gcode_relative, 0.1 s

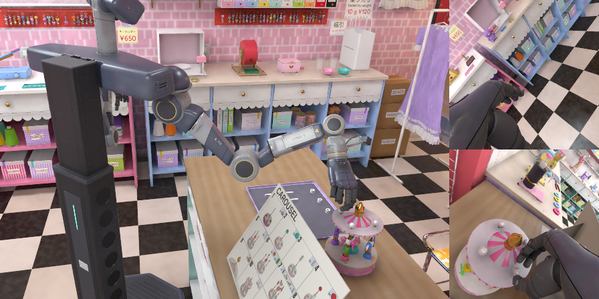R 231 -747 190, 0 0 -100, -76 -65 0, 19, tips 15 30 125, 24 64 125, 6 64 125, -10 40 66, -22 39 59. L 411 368 218, 0 0 -100, -92 -39 1, 96, tips 15 12 123, 21 -106 124, 4 -106 125, -13 -107 122, -28 -104 102. Base. Camera -817 -964 858, 76 47 -44, 54 -84 3

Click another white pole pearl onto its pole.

T1 G91 G1 X0.9 Y-2.2 Z11.4 A0.0 B0.0 C1.5 S8.9
T1 M100 (thumb) 0.1 1.0 0.0
